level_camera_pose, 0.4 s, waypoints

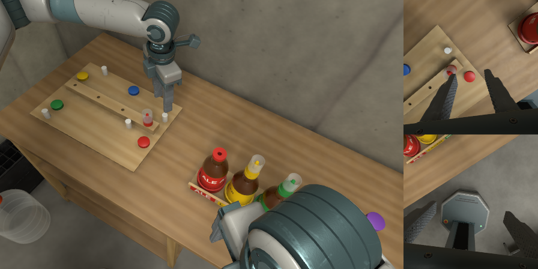R 99 461 41, 0 100 0, 37 0 -93, 128. L -50 629 525, 0 100 0, 51 0 -86, 52. Base. Camera 848, 9 83 55, 99 -10 0
R525615260500600500537500407128 L488657381500600500551500414052 B500500500

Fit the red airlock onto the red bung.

L473677393500600500551500414052
